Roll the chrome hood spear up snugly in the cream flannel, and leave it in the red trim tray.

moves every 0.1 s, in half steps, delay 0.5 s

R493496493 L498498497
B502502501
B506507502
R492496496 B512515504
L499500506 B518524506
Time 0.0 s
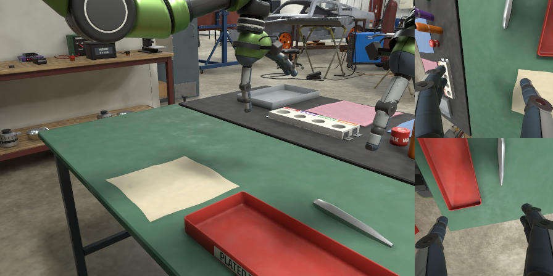C520 R575542373500600500586500552126t500425646i512574647m488574647e526455331 L537542453541588525425548455126t500575645i512426647m488426647e454496403

B523531509
B528538511
B533544513
B537549514
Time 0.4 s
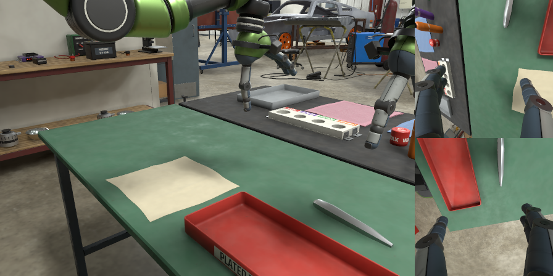C520 R575542376500600500585500552126t500425646i512574647m488574647e526456335 L537541456541588525425548455126t500575645i512426647m488426647e454496407

B540552515
B541555516
B543557517
B543558517
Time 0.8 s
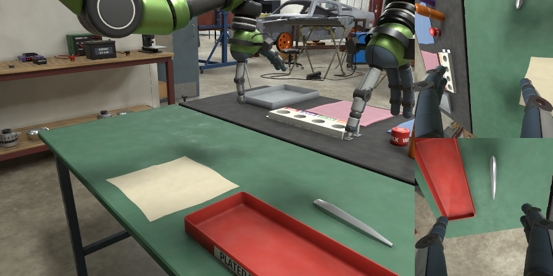C520 R574542401500600500584500555126t500425646i512574647m488574647e527456357 L534542480540588526426548452126t500575645i512426647m488426647e453496427

B543558517
B542557517
B541554516
B538549514
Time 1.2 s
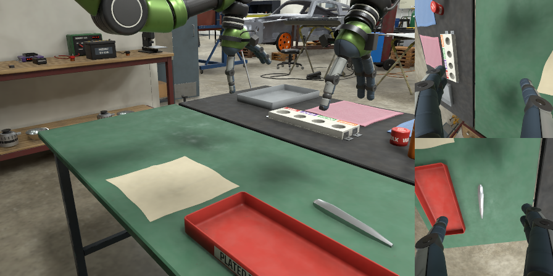C520 R573542436500600500581500558126t500425646i512574647m488574647e527456391 L530542513539588528429548449126t500575645i512426647m488426647e450496457

B534544513
B529539512
B525533510
B519526507
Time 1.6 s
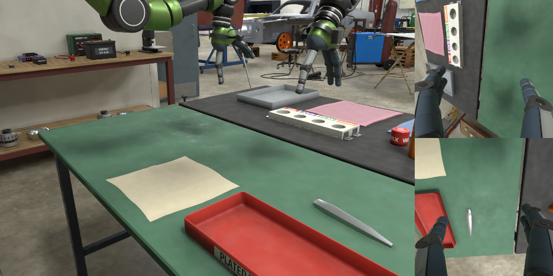C520 R569542474500600499578501562126t500425646i512574647m488574647e526456426 L522542549538588530431548445126t500575645i512426647m488426647e446496488

B514518505
B508510503
hold
hold
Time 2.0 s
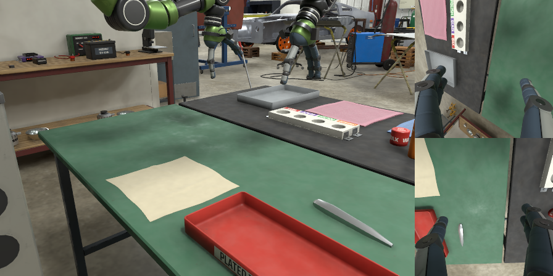C520 R566543500500600499576501565126t500425646i512574647m488574647e525456450 L516542574537588531433548443126t500575645i512426647m488426647e442496509

hold
hold
hold
L497502503
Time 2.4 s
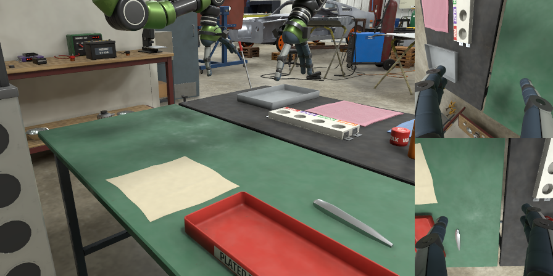C520 R565542509500600499575501566126t500425646i512574647m488574647e524456458 L514542581536588531434548442126t500575645i512426647m488426647e440496516

hold
hold
hold
hold
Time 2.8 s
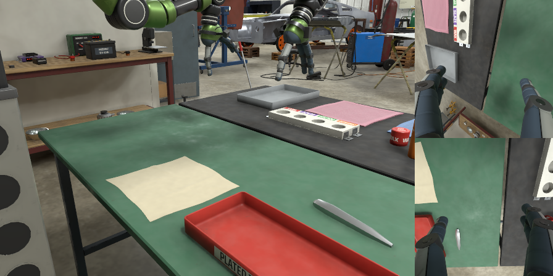C520 R565542507500600500576500566126t500425646i512574647m488574647e524456458 L514542580536588531434548443126t500575645i512426647m488426647e441496516

R499508478t500507500i500493500m500493500
R508524468502502499500t500512500i500488500m500488500
R517546449502506499500t500511500i500489500m500489500e512542473
R524562435502508499500t500511499i500490499m500490499e509568455
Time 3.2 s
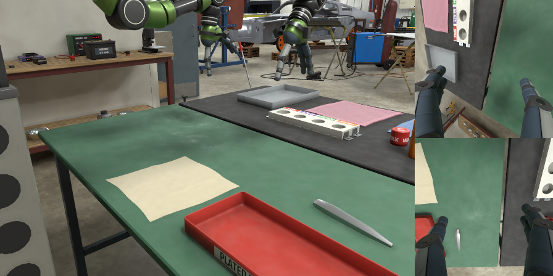C520 R565542508500600500575500566126t500425646i512574647m488574647e524456458 L514542581536588531434548442126t500575645i512426647m488426647e441496516

R528578418502508499500t500511500i500489500m500489500
R528588405504508498500t500511500i500489500m500489500
R525590397505508498500t500512500i500488500m500488500
R516590392507508495500t500511500i500489500m500489500
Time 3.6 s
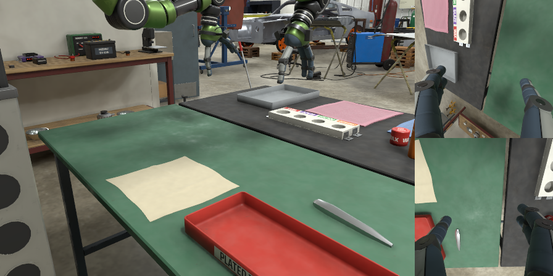C520 R567546504500600500576500565110t500436646i512563647m488563647e525458456 L514542580536588531434548442126t500575645i512426647m488426647e441496516

R509588391508506492500t500511500i500489500m500489500
R506586388508504492500t500511500i500488500m500488500
R502582385509502490500t500511500i500489500m500489500
R499576383510500489500t500507499i500494499m500494499
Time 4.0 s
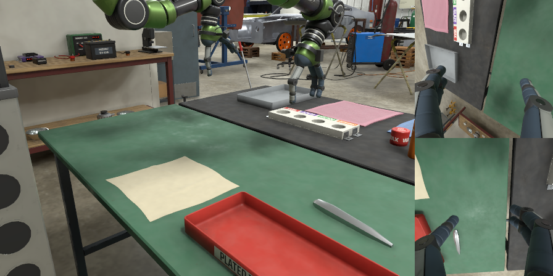C520 R572561490500600502579499561084t500449646i512550647m488550647e525474445 L514542580536588531434548442126t500575645i512426647m488426647e441496516

R494566376512500484500t500503500i500497500m500497500
R492554371512500482500t500507499i500495499m500495499
R487542364510502483500t500516496i500488498m500488498
R484532363508502483500t500504500i500497500m500497500
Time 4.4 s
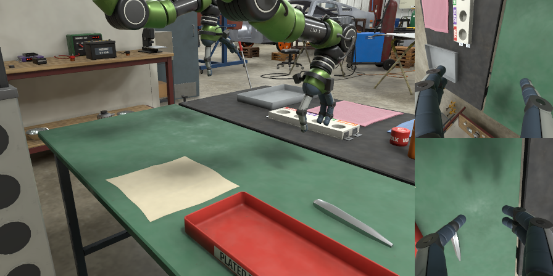C520 R574576472504600506581493558057t500462646i512536647m488536647e519494430 L514542580536588531434548442126t500575645i512426647m488426647e441496516

R479524363505506487500t500495501i500502501m500502501
R474520365503508488500
R471518373502512490500
R469516385501512493500
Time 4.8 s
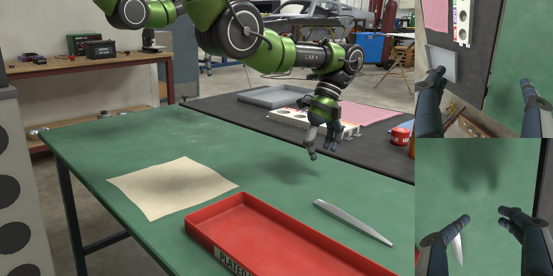C520 R574585453512598513580483558046t500469645i512532646m488532646e509506417 L514542580536588531434548442126t500575645i512426647m488426647e441496516

R473512407500512496500i500501500m500501500
R477510432498508496500
R484506459
hold
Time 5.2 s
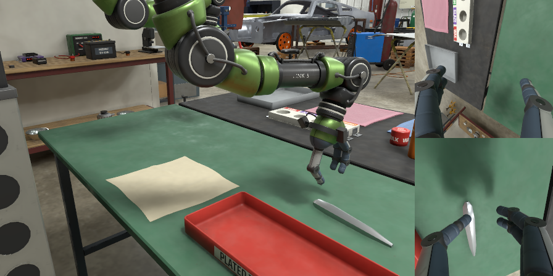C520 R571590430520597516580475554045t500468645i512531647m488531647e495516403 L514542580536588531434548442126t500575645i512426647m488426647e441496516

R496498495500502500500
R497498499
hold
hold
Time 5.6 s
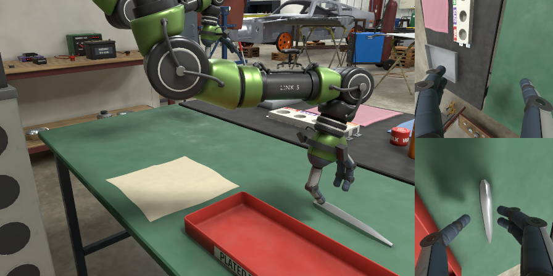C520 R567592414524596515583472549047t500467645i512532647m488532647e485519395 L514542580536588531434548442126t500575645i512426647m488426647e441496517

hold
hold
R497498499
hold
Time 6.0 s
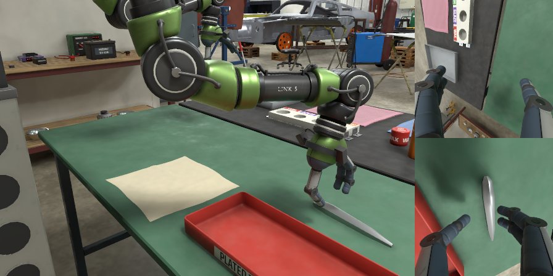C520 R566592414524596515583472548047t500467645i512532647m488532647e484519395 L514542580536588531434548442126t500575645i512426647m488426647e441496517

hold
R503500501497500503500
R510502502493498509500
R527508506488498518500
R538512507485498526500
R543518509482498530500
R541522508482496530500
R529530507487496521500
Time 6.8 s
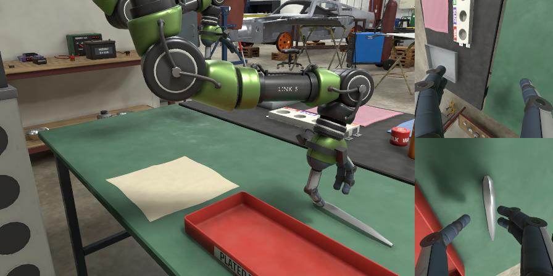C520 R567593414522597513583474549047t500467645i512532647m488532647e486519396 L514542580536588531434548442126t500575645i512426647m488426647e441496517

R514538503492498512500
R503544501497500503500
R497544499
R497536499
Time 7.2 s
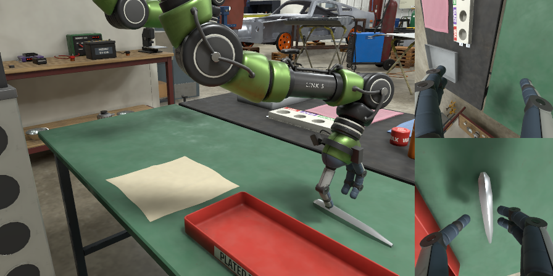C520 R572595415508599506585490551047t500467645i512532647m488532647e499514399 L514542580536588531434548442126t500575645i512426647m488426647e441496517

R496528500
R497518499
R497510499
hold
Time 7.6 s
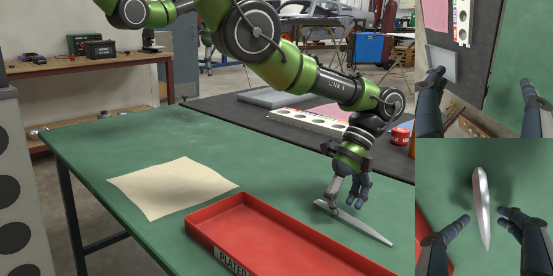C520 R576603416501600501585499552047t500467645i512532647m488532647e517504405 L514542580536588531434548443126t500575645i512426647m488426647e441496516

hold
Rt500501501
Ri500501500m500501500
hold
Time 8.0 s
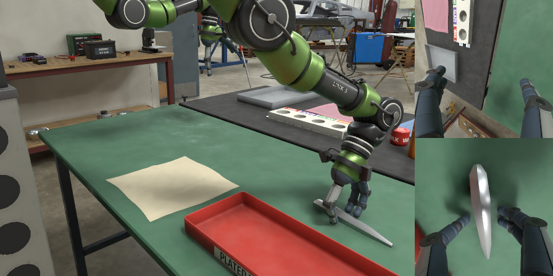C520 R576607416501600501585499552048t500466645i512532647m488532647e521501406 L514542580536588531434548442126t500575645i512426647m488426647e441496516

hold
R495506498t500508500i500492500m500492500 L495504493t500491500i500509500m500509500
R496504500t500512500i500488500m500488500 L492508486502500499500t500488500i500512500m500512500
R496500500503500497500i500488500m500488500 L485516476503500497500t500489500i500511500m500511500
R497496499t500512500i500488500m500488500 L482522469505500496500t500489500i500511500m500511500
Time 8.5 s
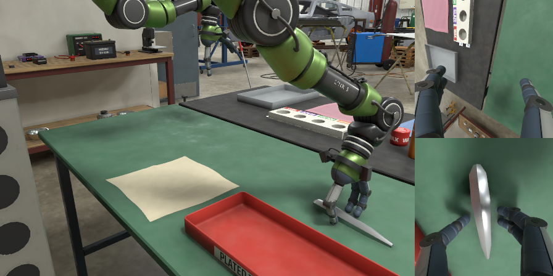C520 R576607416500600500585500552048t500466645i512532646m488532646e523499406 L514542580536588531434548442126t500575645i512426647m488426647e441496517

Rt500511500i500495500m500495500 L475528463504500494500t500489500i500511500m500511500
Rt500501500i500499500m500499500 L471530458504502494500t500489500i500511500m500511500
Rt500510496i500492497m500492497 L467530455504502494500t500489500i500511500m500511500
R497498499t500520491i500482493m500483493 L467530453504502494500t500489500i500511500m500511500
Rt500527486i500476490m500477490 L467530453504500494500t500489500i500511500m500511500
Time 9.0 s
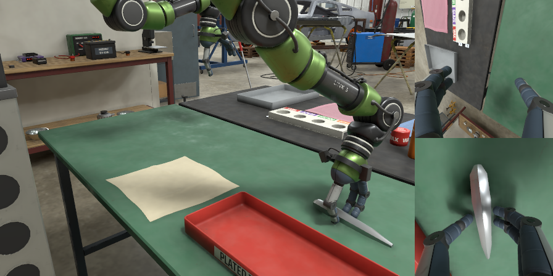C520 R575607416501600501585499552028t500475645i512521647m488521647e521501406 L513544578537587532434549443108t500563646i512438647m488438647e438500513

R497494499t500526487 L467530453504500494500t500489500i500511500m500511500
R496486500t500526487i500476490 L467530453505500496500t500489500i500512500m500512500
R495476502t500525488m500477490 L466528456505500496500t500499500i500501500m500501500
R485462506504500494500 L466526458503500497500t500491498i500507499m500507499
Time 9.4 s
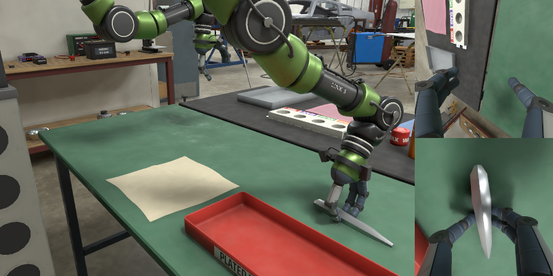C520 R575607416501600501585498552024t500478645i512520647m488519647e520502405 L508549571540585534435553445081t500550646i512452647m488452647e431507506

R476452510508500488500 L467524460502500495500t500496500i500504500m500504500
R462440517513500479500 L469522459502502495500t500495500i500505500m500505500
R452432521518500470500 L466524458502502495500t500494499i500505499m500505499
R442430527520500465500 L466524456t500498500i500502500m500502500
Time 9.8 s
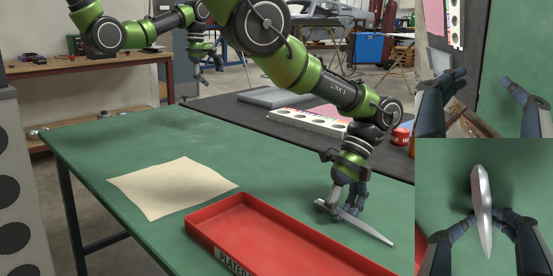C520 R575606415502600501585498552022t500480644i512520647m488519646e518504405 L504554563543583536437556446055t500537646i512465647m488465647e423513498

R432432534520500465500 L466526456503500497500t500491498i500507499m500507499
R421444543518498470500 L465526454t500502500i500500501m500500501
R408462553514498481500 L466528456501500497500i500499500m500499500
R396478563509498490500 L467528453499502498500
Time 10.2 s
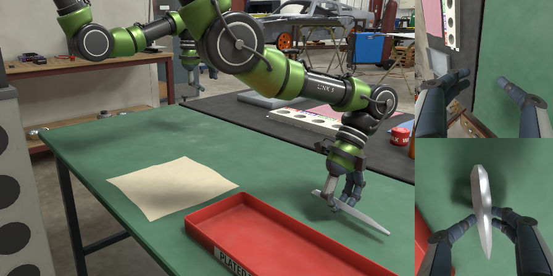C520 R572598418509599506585489552022t500480644i512520647m488519646e499515400 L499558556545581537438558447046t500532646i512469647m488469647e415517492

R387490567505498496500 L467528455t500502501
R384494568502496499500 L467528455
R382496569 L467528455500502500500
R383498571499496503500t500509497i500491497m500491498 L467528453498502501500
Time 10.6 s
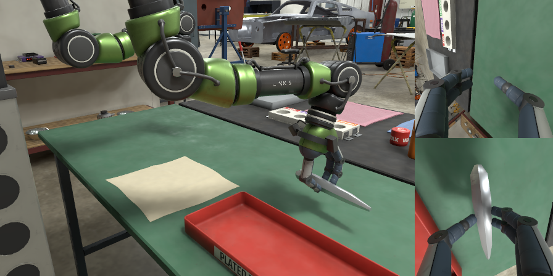C520 R562589423526595516581470550022t500480644i512520647m488519646e480520396 L494562550546580538439560448036t500526644i512473646m488473646e409519487

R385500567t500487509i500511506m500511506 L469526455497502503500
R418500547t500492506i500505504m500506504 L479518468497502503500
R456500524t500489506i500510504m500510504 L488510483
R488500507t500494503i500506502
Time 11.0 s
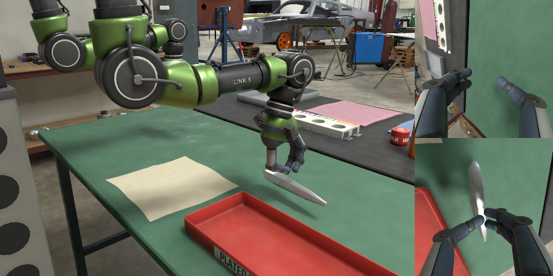C520 R542586435530593519579464550000t500498637i512503640m488503640e463522390 L488568541547580538439560449043t500531646i512471646m488471646e400521480

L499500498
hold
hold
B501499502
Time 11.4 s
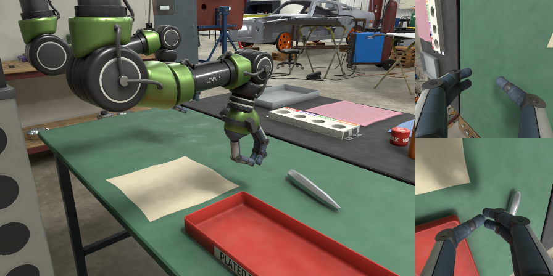C520 R525586445529594519578465552001t500490643i512508645m488509645e459521386 L483572535547581536438559449043t500531646i512471646m488471646e396522477

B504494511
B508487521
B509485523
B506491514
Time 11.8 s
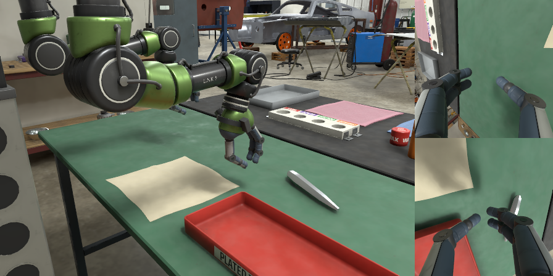C520 R524586446529594519578465552011t500485645i512514646m488514646e459521386 L483572534546581536437559449043t500531646i512471646m488471646e396522477

hold
hold
hold
hold
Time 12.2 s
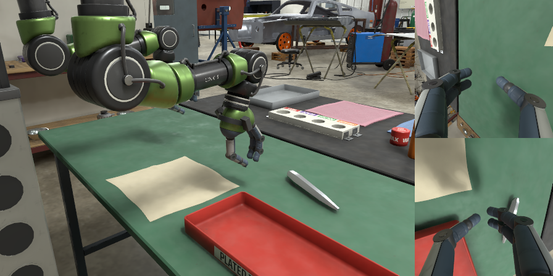C520 R526585450529594520576465555011t500485645i512514646m488514646e465521387 L481572536545581538440559446043t500531646i512471646m488471646e398522474

hold
hold
hold
hold
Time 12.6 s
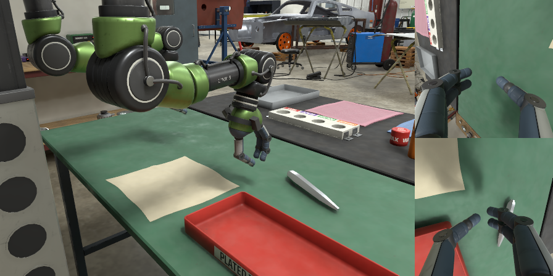C520 R529586450527594521576466556011t500485645i512514646m488514646e466521387 L483572536544581538440559445043t500531646i512471646m488471646e398522474

hold
hold
R512502508499504503500t500495500i500505500m500505500
R530508519500508504500t500487500i500513500m500513500
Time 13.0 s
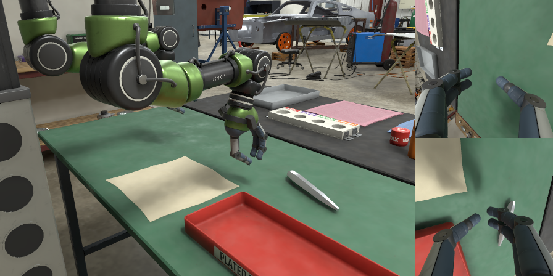C520 R528586451528594521575465556011t500485645i512514646m488514646e466521387 L482572537545581538440559445043t500531646i512471646m488471646e398522474

R561514531498512507500t500483500i500517500m500517500
R581520534496516508500i500514500
R603528524493522511500
R615532506492526514500t500497500
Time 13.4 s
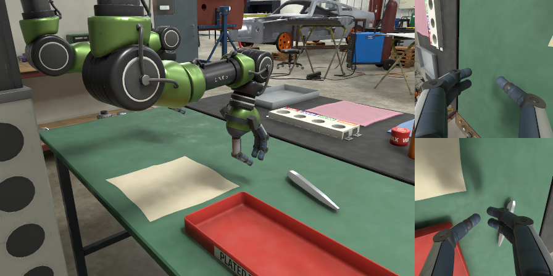C520 R528586451528594521575465556011t500485645i512514646m488514646e466521387 L482572537545581538440559445043t500531646i512471646m488471646e398522474

R614532485490530514500
R604528470492528514500
R582522463492524512500
R561516462495518508500
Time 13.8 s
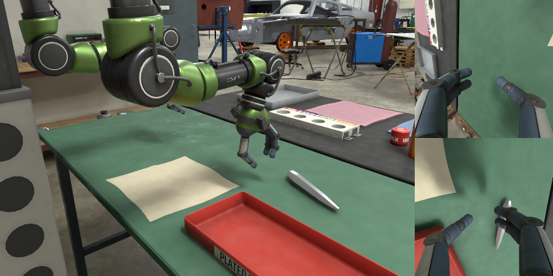C520 R538589456525595517581469550044t500469646i512530646m488530646e477521398 L482572537544581538440559445043t500531646i512471646m488471646e398522474

R533508475
R514502486498506501500
hold
R497498499
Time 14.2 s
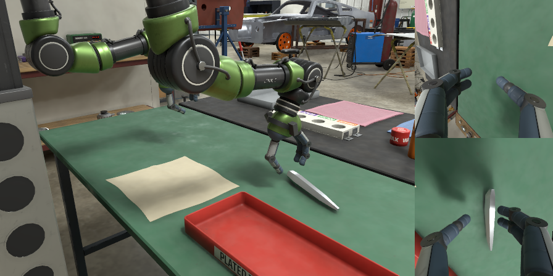C520 R557594453519598509590479538047t500467646i512532646m488531646e494517407 L482572537544581538440559445043t500531646i512471646m488471646e398522474

hold
hold
R500512500500498504500
R503524501498496507500
